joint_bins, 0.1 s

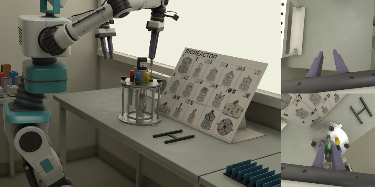R joints 125 25 -118 68 -51 94 73, 520 -176 319, -8 6 -99, -60 -80 0, 20. L joints 82 69 -64 100 99 -96 -32, 462 335 232, 11 -24 -97, -91 -42 0, 34. Torso joints 349. Base. Camera -236 -1949 607, 36 90 -24, 93 -36 4

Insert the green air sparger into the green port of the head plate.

124 130 127 135 125 120 130 0 128 128 128 128 128 128 128 67 128 128 128 128
